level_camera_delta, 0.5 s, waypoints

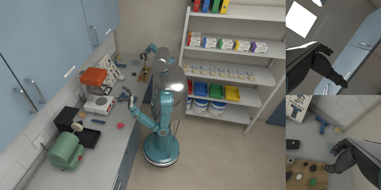R 0 1116 1855, 0 100 0, -75 0 66, 43, tips 15 18 125, 24 76 125, 6 76 125. L -175 838 924, -85 -52 8, -53 84 -7, 96, tips 15 12 123, 21 -106 124, 4 -106 125. Base. Camera 2183, -1 68 73, 100 1 0

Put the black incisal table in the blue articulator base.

R504543495500500500501t500500500i500500500m500500500 B500500500
